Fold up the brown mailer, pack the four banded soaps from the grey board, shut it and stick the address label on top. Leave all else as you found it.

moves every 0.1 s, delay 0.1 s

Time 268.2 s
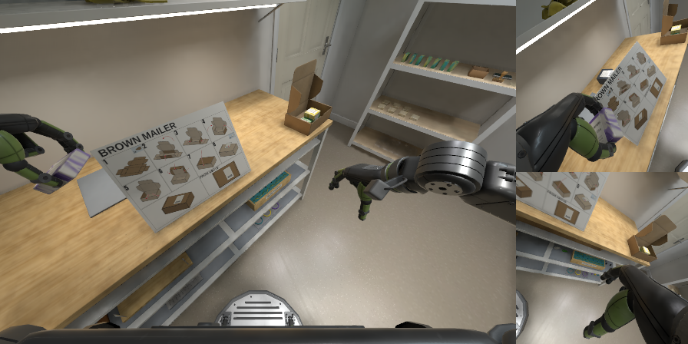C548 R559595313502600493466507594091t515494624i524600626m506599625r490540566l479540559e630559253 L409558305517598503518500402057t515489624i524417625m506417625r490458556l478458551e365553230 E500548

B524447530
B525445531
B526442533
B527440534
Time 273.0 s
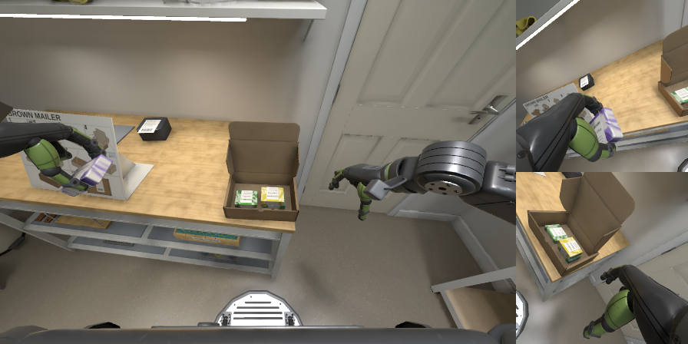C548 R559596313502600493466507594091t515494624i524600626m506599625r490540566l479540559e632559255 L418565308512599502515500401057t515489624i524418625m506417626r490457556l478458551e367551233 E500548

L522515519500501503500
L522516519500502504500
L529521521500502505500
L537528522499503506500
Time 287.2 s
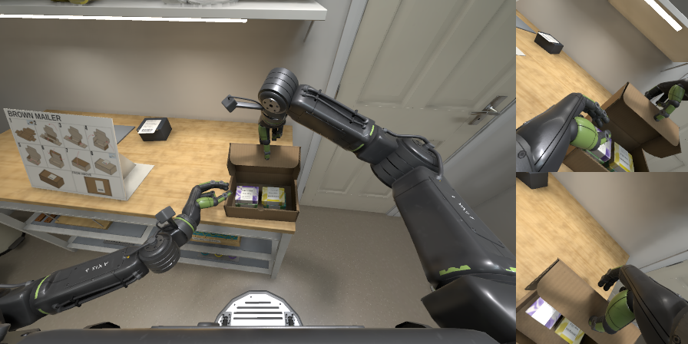C548 R505588355501599484495516599054t513511624i523580625m507580625r490540566l478539559e575561311 L474605326585524546548499412011t515466625i523440625m506440625r490460566l478461559e382595248 E500548

R501513482497501500500t503508500 L478492501496516510500e477449495
R501515473 L483491502496516511500
R501519471500500500500t503504500r500500502 L484491502496515511500
R501518478502500500500t502503500 L487493502496511509500
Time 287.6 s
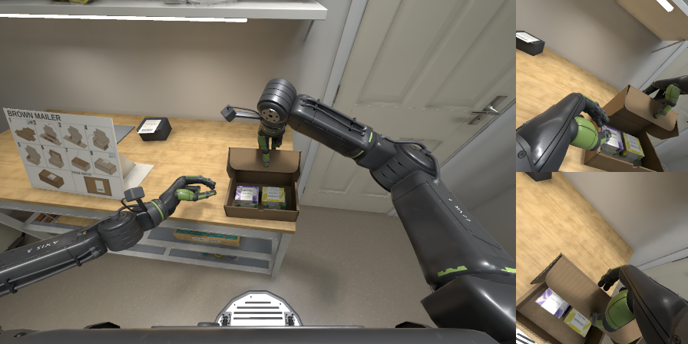C548 R505593347501598481496519598049t515516624i523580625m507580625r490540563l478538559e576564310 L465603326589539523526499403011t515466625i523440625m506440625r490460566l478461559e371572245 E500548

R501513486505500500500t501502500r500500503 L491495502497508506500
R501509490506500500500e507504497 L494496501498507505500
R501509490506500501500t500502500r500501502 L494496501498506505500
R501509490506500501500t500501500 L493495501499506506500
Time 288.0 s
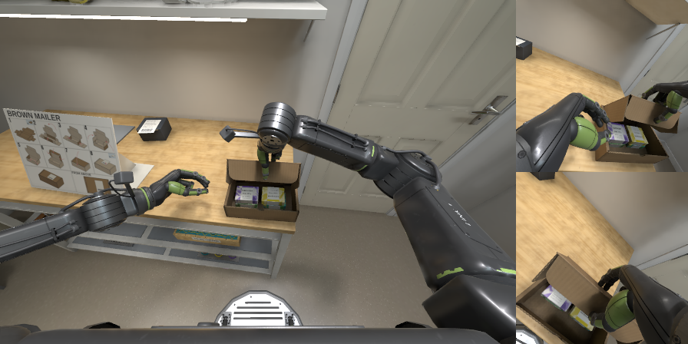C548 R505598341501599487496513599050t516516624i523581625m507580625r490540567l478539559e579568309 L460601326587548511514496401011t515466625i523440625m506440625r490460566l478461559e369561246 E500548

R501509491507500500500r500501500 L493495500499507509500
R501509492508500500500r500500499 L495494499500508511500
R501510491509500500500t499502499 L497494496500509514500
R501511490509500500500 L499495494501508517500
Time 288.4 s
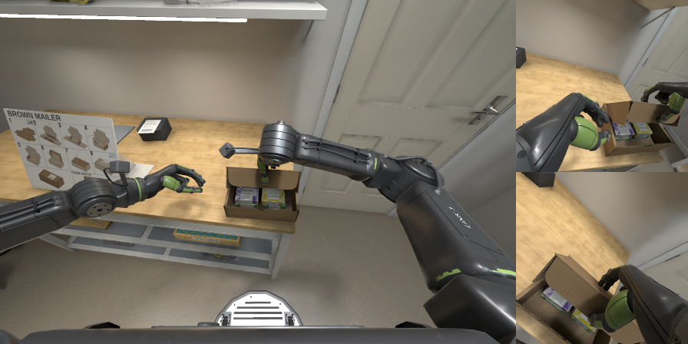C548 R505601338500600499496501600052t516514625i523581625m507580625r490541567l479539559e581571307 L456600326581559501504496400011t515466625i523440625m506440625r490460566l478461559e368556246 E500548

R502512491510500500500i501498501 L500494494503508518500
R502512492510500500500t498503500 L500494494503508518500
R502512492510500500500t498504500 L500495494502508518500
R502513492510500500500m499500501 L501495495502507518500
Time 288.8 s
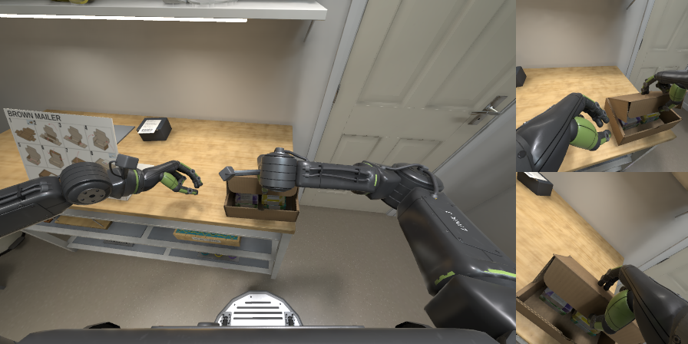C548 R505605335499599514496486599054t516512624i524581626m507581625r490541567l479539559e582574306 L455599323562578494493499400011t515466625i523440625m506440625r490460566l478461559e369554248 E500548

R502515492512500500500i500497500 L501495495503507518500
R502518492514500500500t497506500 L501496494503508517500
R502520492515500500500i500497499m500499500e499512495 L500496494502508517500
R502520493516500500500i499497499e498512496 L501496494502507518500
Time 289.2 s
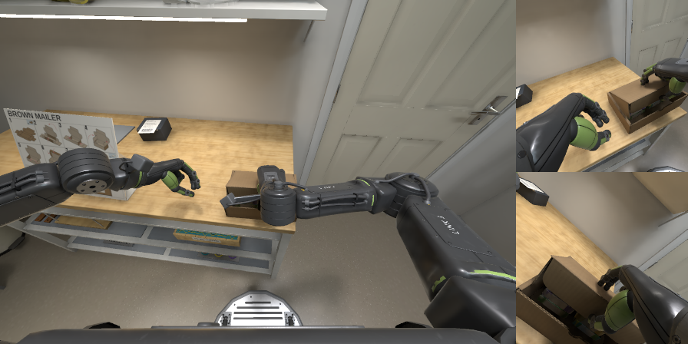C548 R504610332499594533496467594055t516511624i524581626m506581626r490541567l479539559e583579304 L454598321539592492482499402011t515466625i523440625m506440625r490460566l478461559e370554253 E500548

R502514495511500500500t497507500 L501496494503507518500
Rt497507500 L501496493503508518500
Rm500498499 L501495493502508518500
R502502501500500500500 L501496493502507518500
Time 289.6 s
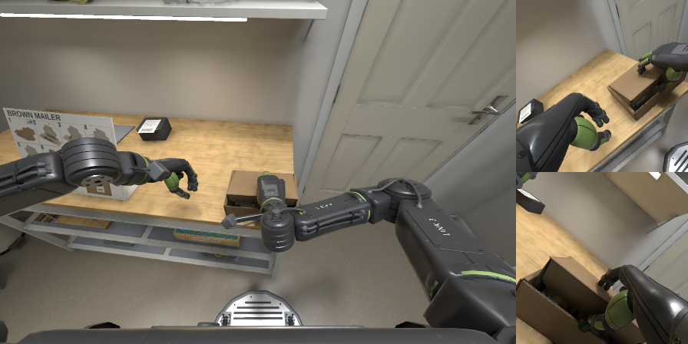C548 R504614330498589545496455589054t515513625i524581625m506582626r490541567l479539559e582582303 L452596318512599492471496404011t515466625i523440625m506440625r490460566l478461559e372553261 E500548

Rm501497499 L501497495502505512500
Rt498506499 L501499498501502505500
hold
R502501500m500497500 L501499499
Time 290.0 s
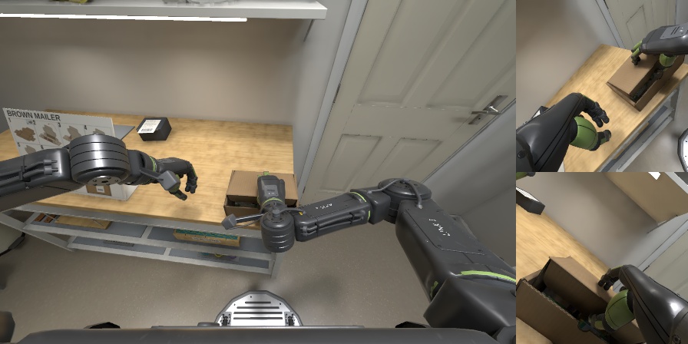C548 R504614330497589545496455589053t515513625i524581625m506581625r490541567l479539559e582583303 L451596317498600494467494406011t515466625i523440625m506440625r490460566l478461559e374552267 E500548

Rt498506499
Ri499497501m500496500
Ri499496501 L502499499
L504499499
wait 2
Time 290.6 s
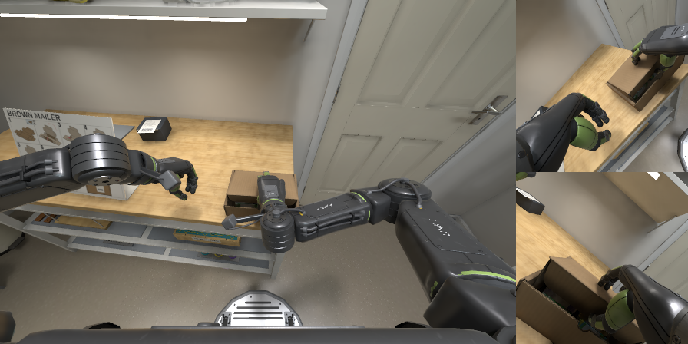C548 R504614330497589545496454589053t515513624i524581626m506581626r490541567l479539559e582583303 L452596317498600494467493406011t515466625i523440625m506440625r490460566l478461559e375552267 E500548

hold
R504500499493500499500t498494501i500508500m500507500
R506498497486501499500t498490501i500513500m500512500
R506496496482501499500t499489500i500513499m500513499
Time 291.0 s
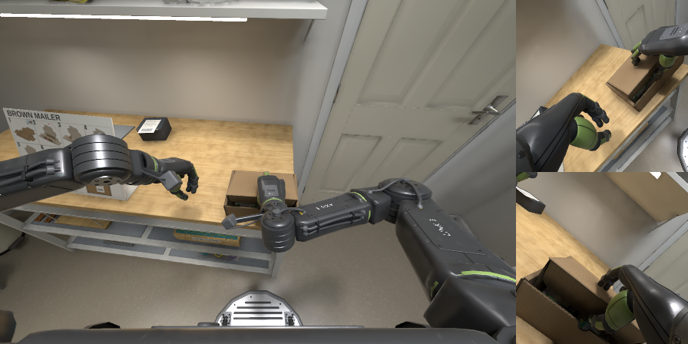C548 R504614330498591542496458590056t514512624i524582626m506582626r490541567l479539559e583582303 L452596317498600494467493406011t515466625i523440625m506440625r490460566l478461559e375552267 E500548

R503495496481500499500t499491499i500509498m500507499
R501497495482499499500t500494499m500502500e499492503
R500499494483500499500t501498500i499502500
R500501493483500499500t502501500i499499501m500497501
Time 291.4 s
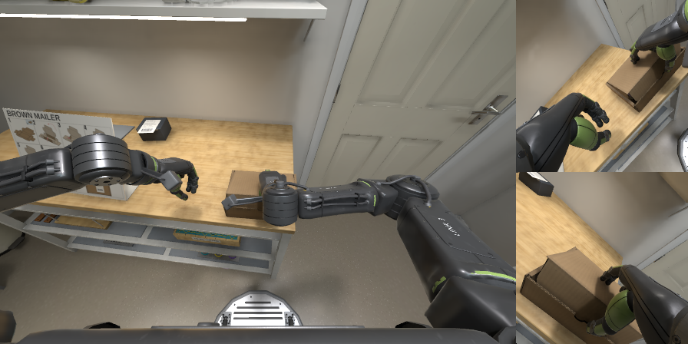C548 R506613327499598517496483598083t513499624i524597624m506597625r490540567l479539559e583580303 L452596317498600494467493406011t515466625i523440625m506440625r490460566l478461559e374552267 E500548

R501502493483500499500i500497501m500495500
R501503494484500500500i501496501m500494501
R500503495486500500500m500494500
R500504497490500500500i500498500m500494500
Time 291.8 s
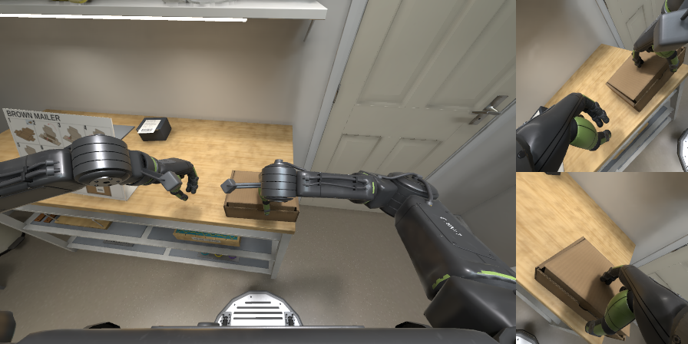C548 R506614324501600493496507600080t515500624i524595625m506596625r490540567l479539559e583579304 L452596317498600494467493406011t515466625i523440625m506440625r490460566l478461559e374552267 E500548

R501504498494500500500
R502504499497500500500m500499500
R502504499i500498500m500502500
Ri500498500m500503500
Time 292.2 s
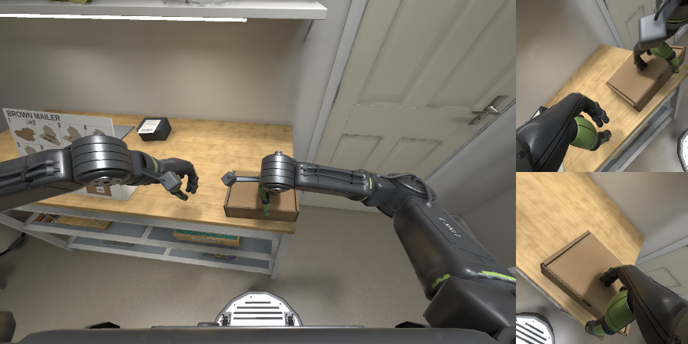C548 R505615323501599483496517598077t515500624i524595625m506590625r490540567l479539559e582580303 L452596317498600494467493406011t515466625i523440625m506440625r490460566l478461559e374552267 E500548

Ri500498500
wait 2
R501501499i499497501
R501502499
R501503498
Ri500497500
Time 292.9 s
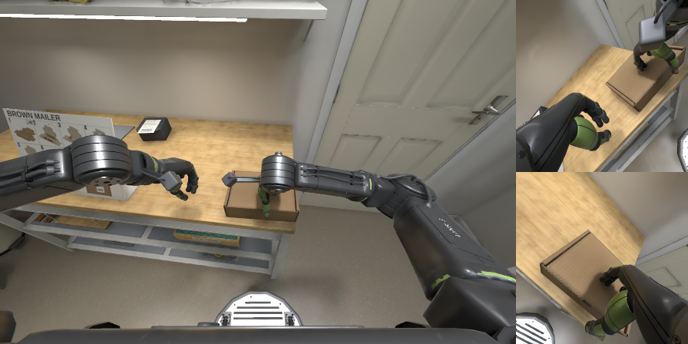C548 R505616324500599483496517599078t515500624i524594625m506593625r490540567l479539559e582581303 L452596317498600494467493406011t515466625i523440625m506440625r490460566l478461559e374552267 E500548

hold
hold
R510485497500499500500t500512500i500487500m500488500e510485502
R521472494502497500500i500486500m500487500e522473501
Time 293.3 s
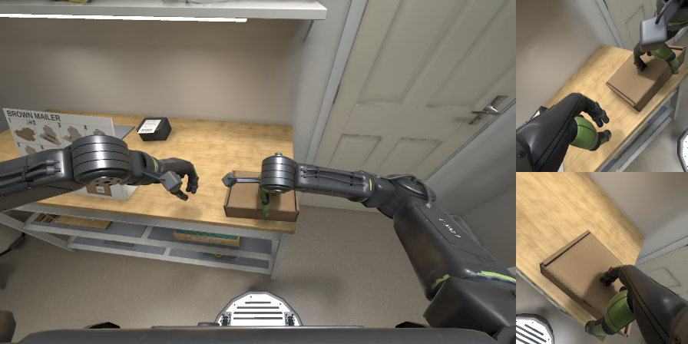C548 R506616323501599484496516599077t515501624i524592625m506593625r490541567l479539559e582581303 L452596317498600494467493406011t515466625i523440625m506440625r490460566l478461559e374552267 E500548

R533470494505496501500t500503500i500499500m500497500e534476492
R541477494506495501500t500510500i500495500m500496500r500500498l500501499e544483482
R547481495508494501500t500503500i500498500m500498500r500500499l500501500
R550483495509493501500t500511499i500493500m500493499r500500499
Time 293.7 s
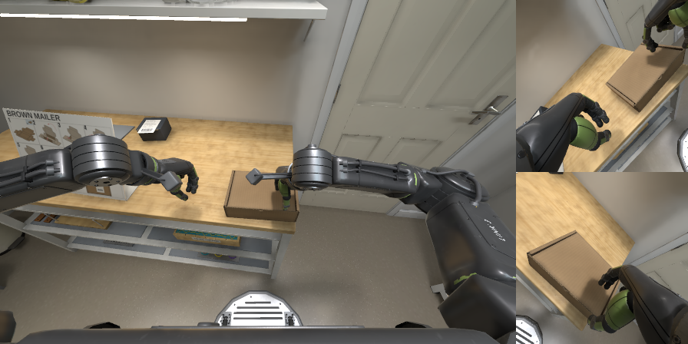C548 R520605322500600492489508599054t515513625i524582625m506583625r490541566l478539559e596571300 L452596317498600494467493406011t515466625i523440625m506440625r490460566l478461559e374551267 E500548

R551485495509493501500t500499500i500499500m500499500r500500501
R551486495509494501500i500501500
R550486496509494501500i500502500
R547487498508494501500
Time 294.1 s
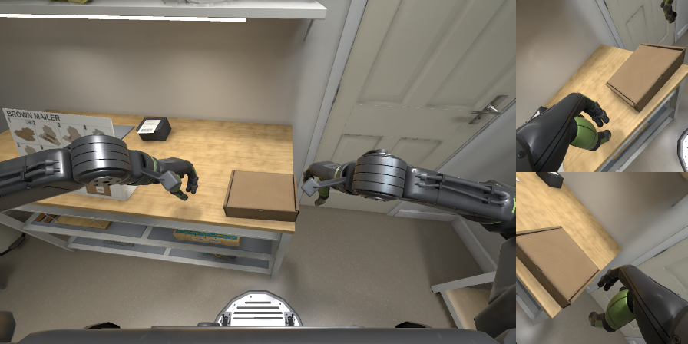C548 R542598321499600505480494598051t515514625i524580625m506580625r490540566l478539559e619566280 L452596317498600494467493406011t515466625i523440625m506440625r490460566l478461559e374552267 E500548

R530491499505496501500
R511496499
hold
hold
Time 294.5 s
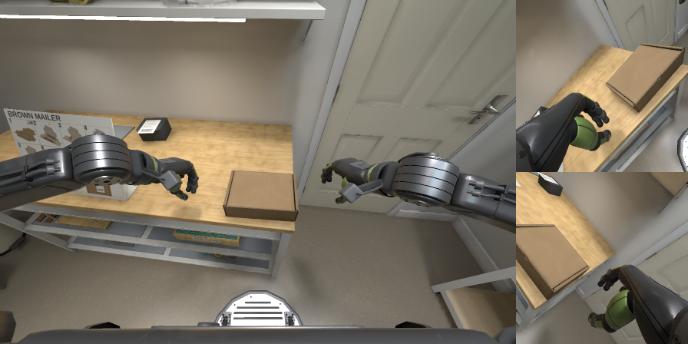C548 R552596321497599512475488596052t515514625i524580625m506580625r490540566l478539559e630560261 L452596317498600494467493406011t515466625i523440625m506440625r490460566l478461559e374552268 E500548

hold
hold
B501502501
B502507503
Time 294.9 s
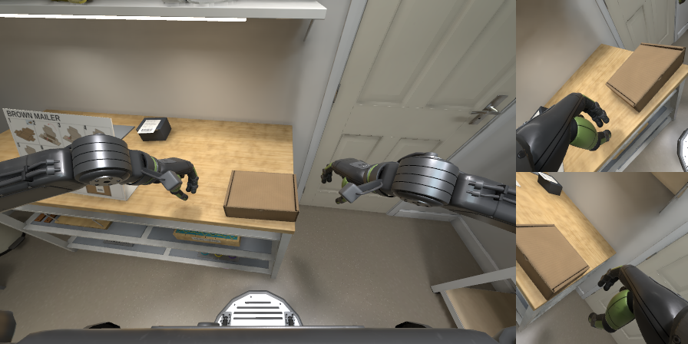C548 R552596321497599512475488596052t515514625i524580625m506580625r490540566l478539559e630560261 L452596317498600494467493406011t515466625i523440625m506440625r490460566l478461559e374552267 E500548

B504515505
B507524508
B510532511
B512538514
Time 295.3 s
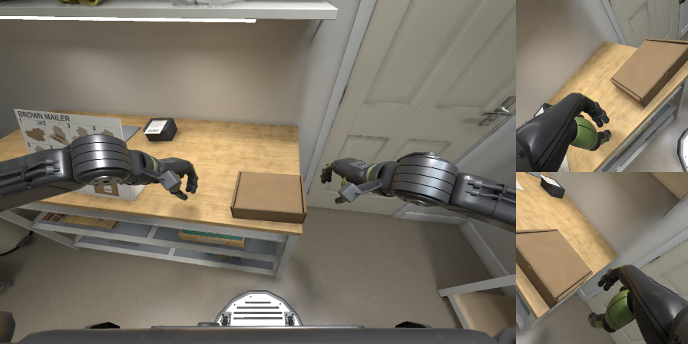C548 R551596321497599512475488596052t515514625i524580625m506580625r490540566l478539559e630560261 L451596317497600494467493406011t515466625i523440625m506440625r490460566l478461559e374552268 E500548

B514545517
B515550519
B516555520
R499499499 B517559521
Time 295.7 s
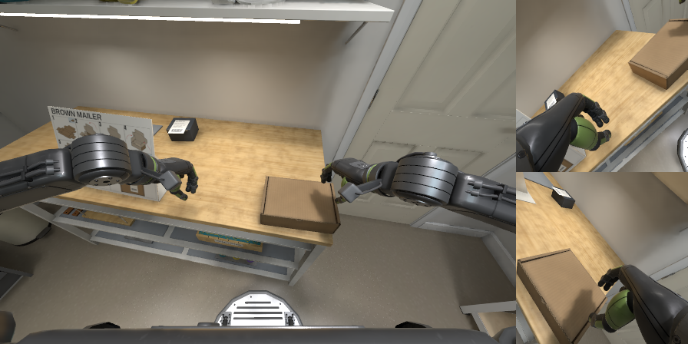C548 R552596321497599511475488596052t515514625i524580625m506580625r490540566l478539559e633560259 L452596317498600494467493406011t515466625i523440625m506440625r490460566l478461559e377552267 E500548

B518563523
B519565524
B519566524
B519565524
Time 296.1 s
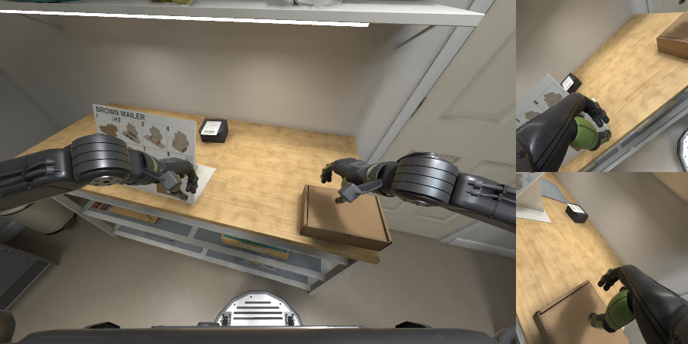C548 R552596321497599512475488596052t515514625i524580625m506580625r490540566l478539559e634560259 L452596317498600494467493406011t515466625i523440625m506440625r490460566l478461559e378552267 E500548

B519564523
B519563523
B518560522
B516556520
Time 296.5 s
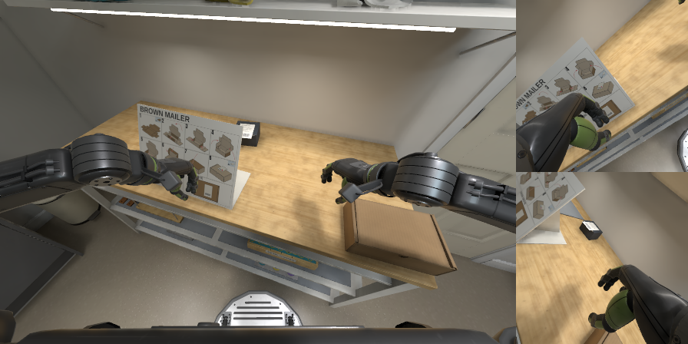C548 R552596321497599511475488596052t515514625i524580625m506580625r490541566l478539559e634560258 L452596317498600494467493406011t515466625i523440625m506440625r490460566l478461559e378552267 E500548

B515551518
B513545516
B512538514
B510532512
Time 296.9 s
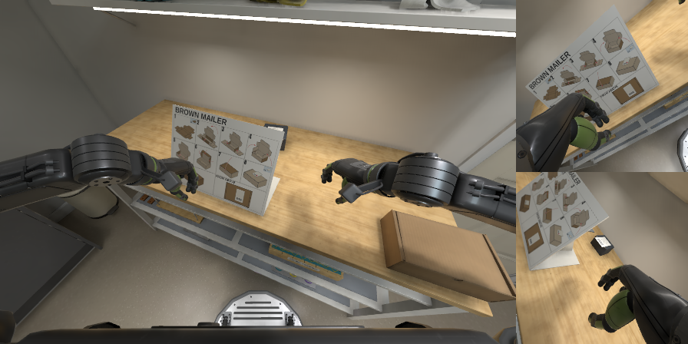C548 R552596321498599511475488596052t515514625i524580625m506580625r490541566l478539559e634560259 L452596317498600494467493406011t515466625i523440625m506440625r490460566l478461559e377552267 E500548

B508524509
B505516506
B502508503
hold
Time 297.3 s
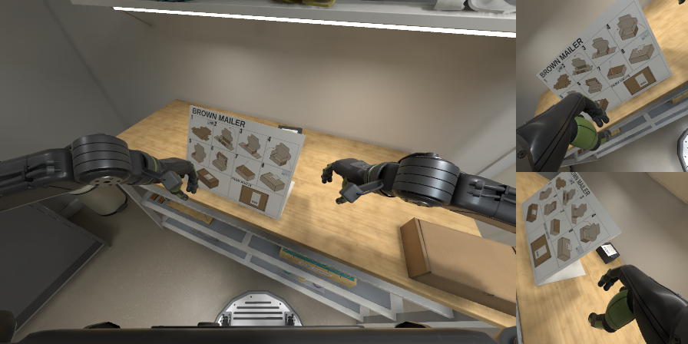C549 R553596321498599511475488596052t515514625i524580625m506580625r490541566l478539559e632560260 L453596317498600494467493406011t515466625i523440625m506440625r490460566l478461559e376551267 E500548

hold
hold
hold
hold
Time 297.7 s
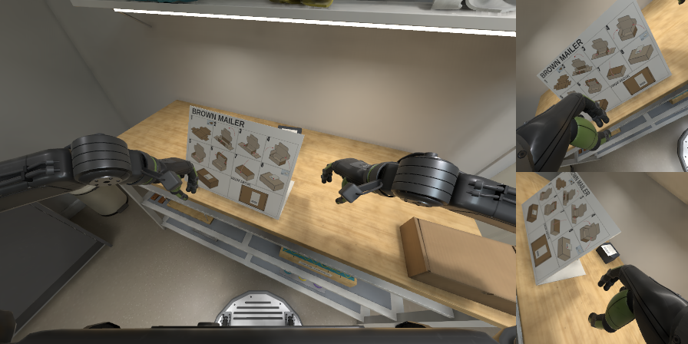C548 R552596321497599512475488596052t515514625i524580625m506580625r490540566l478539559e630560261 L452596317498600494467494406011t515466625i523440625m506440625r490460566l478461559e373552268 E500548

hold
hold
hold
hold
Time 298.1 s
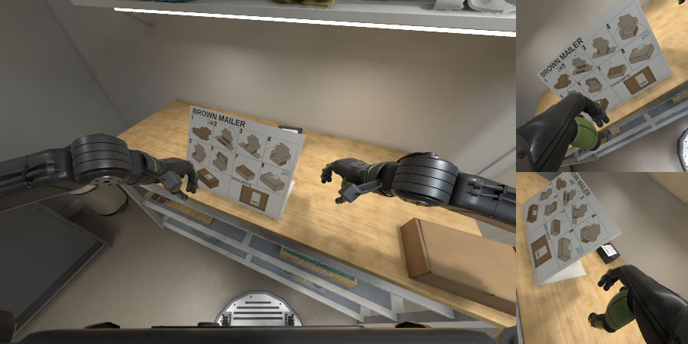C548 R552596321497599511475488596052t515514625i524580625m506580625r490541566l478539559e630560261 L452596317498600494467493406011t515466625i523440625m506440625r490460566l478461559e374552267 E500548

R501499502501500500500t500502500i500499500m500499500
R507498520504498500500t500506500i500490500m500490500
R513497539507496500500
R517496548509495501500t500505500i500495500m500495500
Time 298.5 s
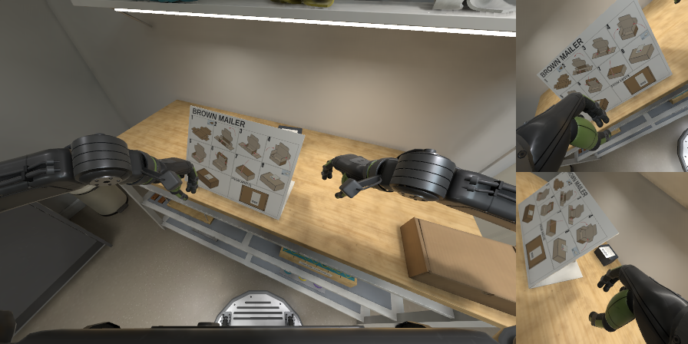C548 R554595327497599515473485595043t515517625i524575625m506575625r490541566l478539559e630560261 L452596317498600494467493406011t515466625i523440625m506440625r490460566l478461559e374552267 E500548

R517496549510494501500t500504500i500497500m500497500
R516497548510494501500t500504500
R512500547510495502500i500497500r500500499
R504507546510495505500t501511498i499494499m500494499r500500497l501500499
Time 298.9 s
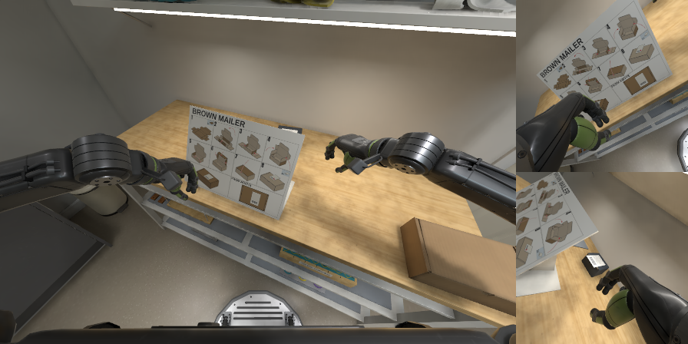C548 R561594349494596528466472590033t515522625i524570625m506570625r490541566l478539559e629562262 L452596317498600494467493406011t515466625i523440625m506440625r490460566l478461559e374552267 E500548

R497514545510495507500t500501500i500501500m500500501r500499500l501500501
R491520544509494509500i500502500m500501500r500500501e487518520
R486524543509494510500e484518523
R484525543509494510500
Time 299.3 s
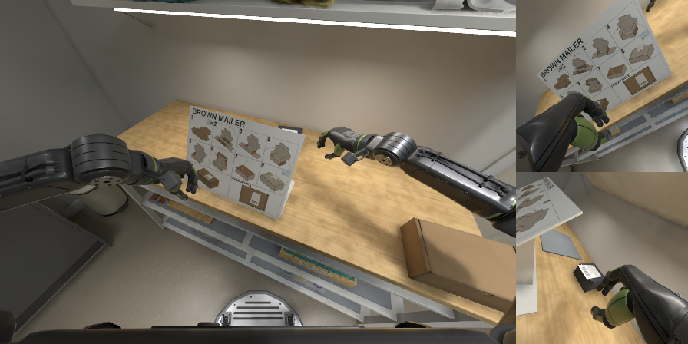C548 R558601369481590539463457582030t515525624i523570625m506569625r490540566l479539560e625568269 L452596317498600494467493406011t515466625i523440625m506440625r490460566l478461559e374552267 E500548

R484525540509494510500
R489517529507496508500
R493510517504498505500
R495506511503498504500
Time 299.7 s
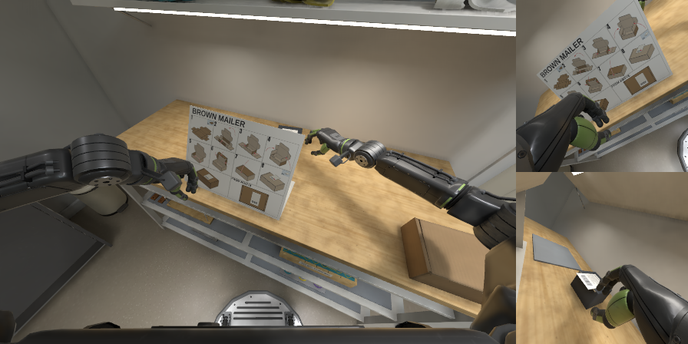C549 R552610384467583546463444575031t515524625i523570625m506570625r490540566l479539560e617573279 L452596317498600494467493406011t515466625i523440625m506440625r490460566l478461559e374551267 E500548

R493506511503498504500e490484518
R494506512502499503500e488474521
R497506512502500502500e487473522
R500505512503499502500e486481519
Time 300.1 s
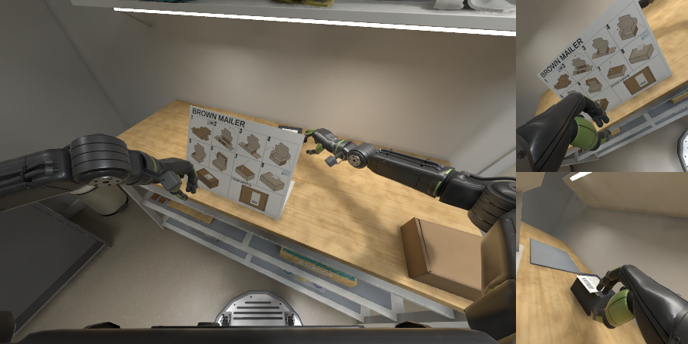C548 R550613389462580547464440572031t515524625i523570625m506570625r490540566l479539560e614566286 L452596317498600494467493406011t515466625i523440625m506440625r490460566l478461559e374552267 E500548

R499504507502499502500
hold
hold
hold
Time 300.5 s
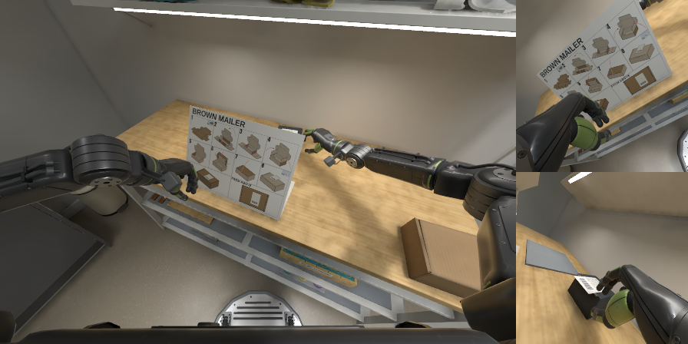C549 R549615392460578549465438570031t515524625i523570625m506570625r490540566l479539560e610562291 L452596317498600494467493406011t515466625i523440625m506440625r490460566l478461559e374552267 E500548

R492502500506501505500
R486506502511502510500
R485509503514503511500
R484507505515503511500
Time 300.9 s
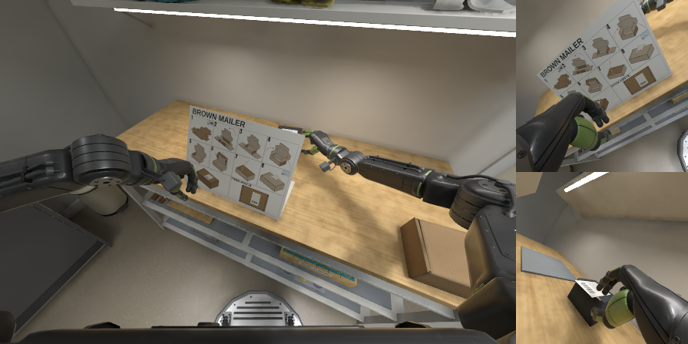C548 R546616393454568557473428564031t515524625i523570625m506570625r490540566l479539560e609569290 L452596317498600494467493406011t515466625i523440625m506440625r490460566l478461559e374552267 E500548

R482509509514503512500
R481509514513503511500
R484506513509502507500
R490502510
